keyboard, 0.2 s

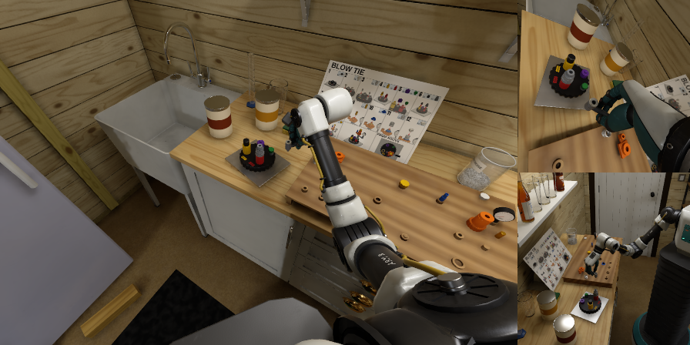R 123 488 562, 0 100 0, -32 0 95, 6, tips 15 36 124, 23 58 126, 7 58 125, -10 42 56, -22 42 51. Base. Head -21 48. Camera 1548, 0 75 67, 100 0 0

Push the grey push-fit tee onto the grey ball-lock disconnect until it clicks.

> x6 B -5 0 4.3
